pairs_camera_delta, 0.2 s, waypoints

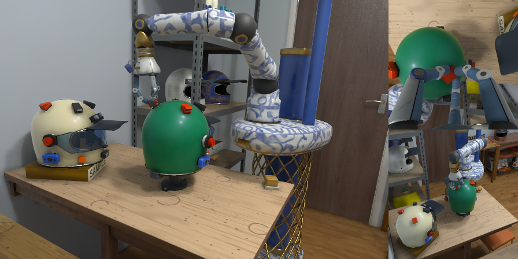R -158 -102 960, 5 97 22, -51 -17 84, 16, tips 0 -16 144, 9 6 142, -14 16 146. Base. Camera 429, 5 -98 -21

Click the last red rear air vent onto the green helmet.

position x=+3 y=+4 z=-3 rotation rx=-0.1 ry=+0.0 rz=-0.1 grip=-15 thumb thumb_x=+0 thumb_y=+9 thumb_z=-5 index index_x=-10 index_y=-6 index_z=-5 middle middle_x=+14 middle_y=-17 middle_z=-10 | base forward=+0 left=+0 turn_left=+0.0
